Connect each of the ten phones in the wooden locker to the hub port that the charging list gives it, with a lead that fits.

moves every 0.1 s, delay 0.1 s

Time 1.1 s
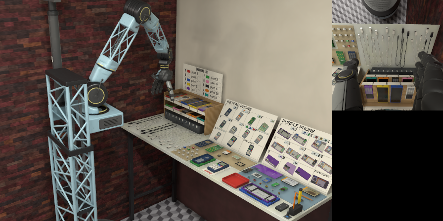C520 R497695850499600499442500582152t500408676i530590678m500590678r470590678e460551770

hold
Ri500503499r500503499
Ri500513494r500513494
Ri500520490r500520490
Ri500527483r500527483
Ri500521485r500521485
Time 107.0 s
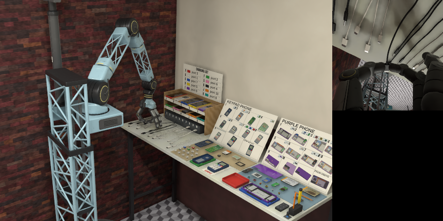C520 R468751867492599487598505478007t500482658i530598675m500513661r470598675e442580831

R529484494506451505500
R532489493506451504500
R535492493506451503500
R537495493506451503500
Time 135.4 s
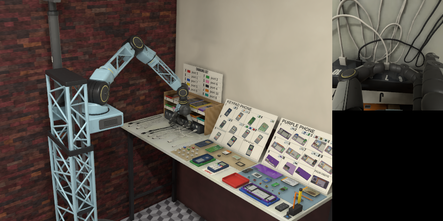C520 R534761879506599514427495568012t500480658i530606672m500516661r470594677e446614851

Ri500501499
R499501500r500501499
R493503496498504496500
R487506492497506492500t500503500i500520485m500497499r500531480
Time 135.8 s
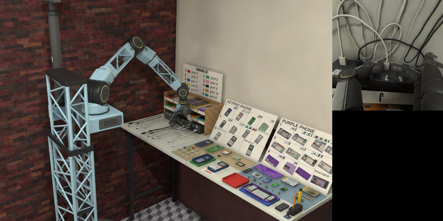C520 R533761879506599514427495568014t500479658i530604673m500517661r470594676e446614851

R487505494497505493500t500506500i500522483m500495499
Rt500501500m500498499
Rt500502499i500507494m500496498r500506495
Rt500504497i500501499m500492496r500495504
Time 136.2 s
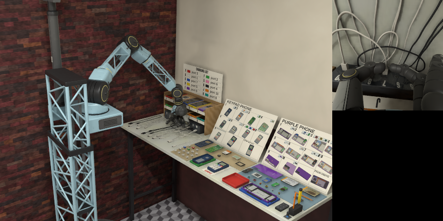C520 R530763877514598510431502572008t500483658i530620661m500514660r470624658e438614854

Rt500503500i500505496m500499500r500501499
Rt500501500i500504496m500499500r500501499
Rt500503498i500501499m500496498r500497503
Rt500501500i500505496m500502501r500502499
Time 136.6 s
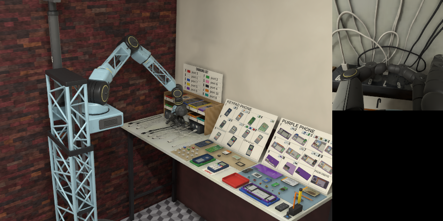C520 R530763877514598510431502572002t500485657i530621661m500510659r470623658e438614854

Ri500505496
hold
hold
hold
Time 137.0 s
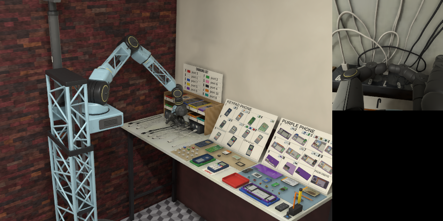C520 R530763877514598510431502572003t500486657i530624657m500512660r470624657e438614854

R501499500
R502499502500499500500
R503499504
R502499504
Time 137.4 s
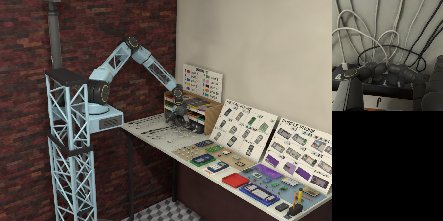C520 R531763877514599510430502572003t500486657i530625657m500512660r470624657e438615854

R503498505
R505499506t500500501
R506500507
R507500508
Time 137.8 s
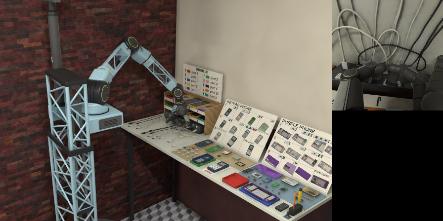C520 R531762878514599510430502572003t500485658i530625657m500512660r470624657e438615854

R506500507
R507499508
R508499509
R500501501500500500500
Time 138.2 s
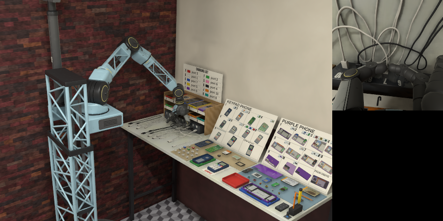C520 R532762878513599510431502572002t500487657i530625657m500512660r470624657e439616854

R500500501
R500501501500499500500t500498502
hold
hold
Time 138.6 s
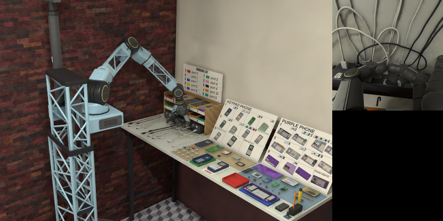C520 R531762878514599510431502572002t500486658i530625657m500512660r470624657e438616854

hold
R501499501500499499500
Rt500496501m500502500
R499495499t500492501m500505500
R495492497t500487502m500508500
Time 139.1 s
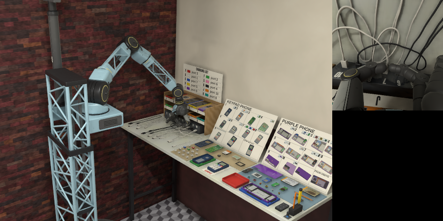C520 R531762878514598510430503571005t500485658i530625657m500513660r470624657e438615854

R488487491500496501500t500487501
R481486486500491501500t500495499
R480486485500481501500t500501499
R481490486500471502500
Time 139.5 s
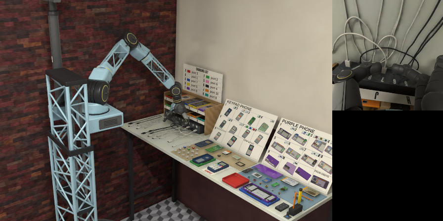C520 R526757875513598512424502565023t500474658i530625657m500520660r470624657e436609852

R483492488500464503500
R484494488501462503500
R483494488502462502500
R482495488503462502500
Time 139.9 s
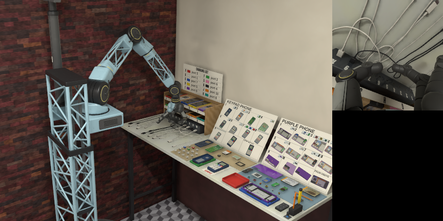C520 R518754869502599517401500515020t500476658i530625657m500520660r470624657e445595841

R481495489504462502500e527480474
R481496488505461502500
R481496488506460501500
R479498487507459500500
